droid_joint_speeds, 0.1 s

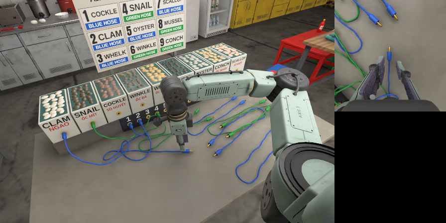R joints 54 94 -79 128 102 -101 -164, 577 45 63, -6 -9 -99, -86 51 0, 29. Torso joints 615. Base. Camera 213 266 608, 68 -31 -67, -47 -88 -6

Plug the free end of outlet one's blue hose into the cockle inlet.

[0.02, -0.09, -0.17, 0.09, -0.29, 0.11, 0.10, 0.76, 0.001, 0.000, 0.000, 0.00]
